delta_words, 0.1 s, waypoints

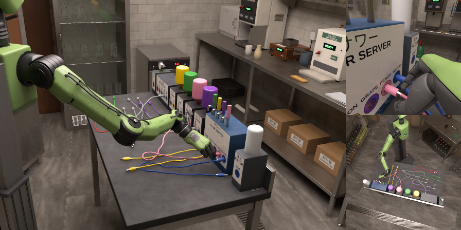R 192 769 1252, 52 84 18, 54 -16 -83, 13, tips 15 27 124, 15 68 125, 7 42 72, -10 40 64. Base. Camera 845, 2 42 91, 100 -4 0

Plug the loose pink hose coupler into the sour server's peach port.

R left 8 up 11 near 4 tipaway 1 tipleft 1 open 6t500497500i500503500m500501502r500500502 B500500500
